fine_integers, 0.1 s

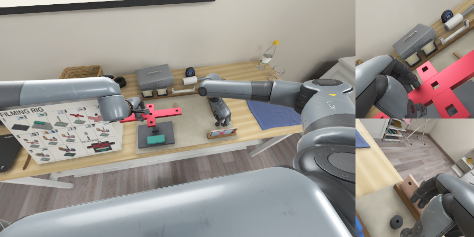R 452 -307 88, 1 -3 -100, -91 -41 0, 50, tips 17 13 123, 27 80 124, 6 80 125, -13 40 66. L 479 95 194, 0 -10 -99, -100 5 0, 29, tips 17 -23 124, 25 -69 125, 6 -68 124, -14 -43 56. Base. Head -10 58. Camera 118 -12 703, 52 -9 -85, -17 -98 0
45199,-30701,8839,26184,-16981,457,4996,1693,1333,12338,2656,7987,12436,560,7972,12468,-1311,4031,6649,47906,9537,19353,21159,-22200,1065,2920,1693,-2259,12358,2549,-6856,12450,560,-6802,12424,-1358,-4309,5631,0,0,0,-1745,10169

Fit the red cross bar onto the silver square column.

45181,-31546,6580,27060,-15962,80,4989,1687,1361,12336,2673,7955,12354,560,7942,12460,-1313,4030,6659,47852,9483,19450,21139,-22176,1096,1429,2269,-6663,10450,2354,-4614,11647,560,-4562,11439,-1342,-4265,5669,0,0,1,-1755,10145
